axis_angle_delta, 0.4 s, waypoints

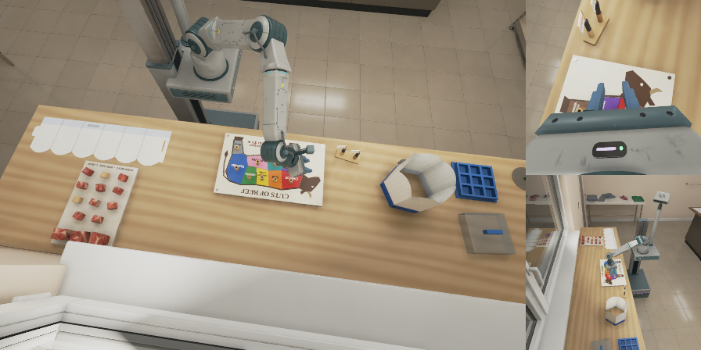R 534 -456 942, 59 18 -79, 29 -96 -1, 32. Base. Camera 411 -833 1827, -4 34 -94, 99 13 0

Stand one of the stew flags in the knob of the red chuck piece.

position: 10.4 9.7 2.5; rotation: 0.01 0.13 -0.99 8.9
base: 0.0 0.0 0.0
